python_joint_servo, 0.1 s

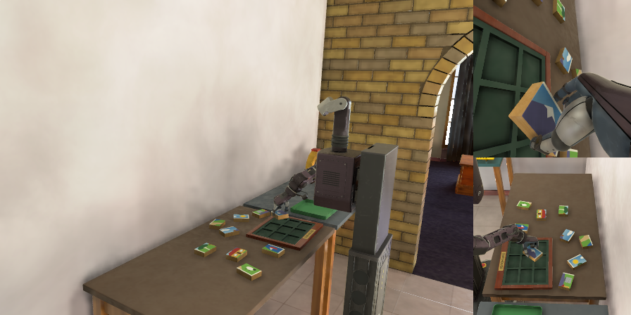R joints 69 75 -103 129 34 -40 18, 395 -216 92, 21 -24 -95, 60 80 -7, 37, tips 13 5 105, 13 71 106, 5 38 53, -8 35 47, -18 35 43. Torso joints 690. Base. Camera -389 1450 767, 52 -83 -21, -84 -54 3
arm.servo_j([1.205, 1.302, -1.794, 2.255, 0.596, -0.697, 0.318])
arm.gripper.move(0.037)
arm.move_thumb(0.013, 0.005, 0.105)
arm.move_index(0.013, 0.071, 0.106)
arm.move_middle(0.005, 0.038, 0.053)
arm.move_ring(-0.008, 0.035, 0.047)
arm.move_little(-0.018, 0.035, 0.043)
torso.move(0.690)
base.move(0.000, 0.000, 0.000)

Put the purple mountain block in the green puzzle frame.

arm.servo_j([1.166, 1.305, -1.750, 2.234, 0.523, -0.770, 0.495])
arm.gripper.move(0.021)
arm.move_thumb(0.013, 0.018, 0.104)
arm.move_index(0.014, 0.059, 0.105)
arm.move_little(-0.018, 0.034, 0.044)
